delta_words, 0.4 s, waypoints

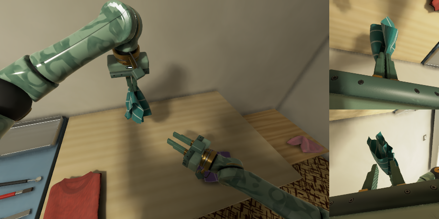R 32 427 315, -80 0 60, -60 -2 -80, 28. L -110 271 416, -7 97 24, -97 -1 -25, 2. Base. Head 0 42. Camera 1404, 0 67 74, 100 0 0

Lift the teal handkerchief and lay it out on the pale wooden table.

R left 70 up 26 away 35 tipaway 4 ccw 17 tipleft 7 L right 0 open 3 B500500500
